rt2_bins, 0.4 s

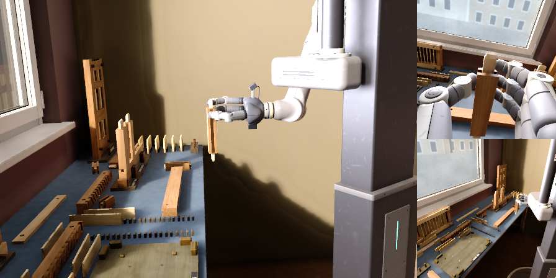R 439 168 314, 53 85 1, 84 -52 12, 27, tips 0 -26 176, 30 21 178, 0 24 179, -30 21 178. Base. Camera -746 988 529, 81 -54 -21, -56 -83 -4

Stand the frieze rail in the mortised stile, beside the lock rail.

0 128 128 128 128 128 128 234 128 128 128 128 128 128 128 128 128 128 128 128 204 128 127
